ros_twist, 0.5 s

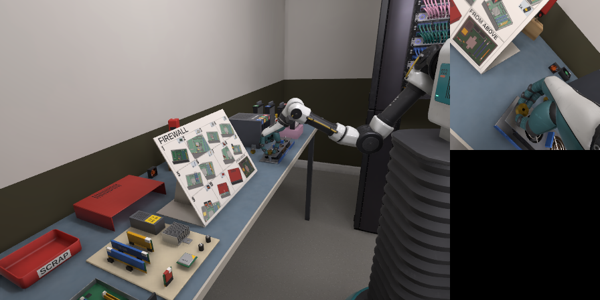R 571 -284 53, 0 -1 -100, 100 -10 0, 18, tips 16 31 124, 24 63 125, 5 63 124, -10 40 58, -21 40 53. Base. Camera 563 857 479, 18 -92 -34, -98 -16 -6

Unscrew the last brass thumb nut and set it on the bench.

twist: {linear: {x: 0.001, y: -0.002, z: -0.001}, angular: {x: -0.01, y: 0.01, z: 2.06}}
gripper: {position: 0.003}
thumb: {thumb_x: 0.000, thumb_y: 0.000, thumb_z: 0.000}
index: {index_x: 0.000, index_y: 0.000, index_z: 0.000}
middle: {middle_x: 0.000, middle_y: 0.000, middle_z: 0.000}
ring: {ring_x: 0.000, ring_y: 0.000, ring_z: 0.000}
little: {little_x: -0.001, little_y: 0.002, little_z: -0.002}
cmd_vel: {linear: {x: 0.000, y: 0.000}, angular: {z: 0.000}}
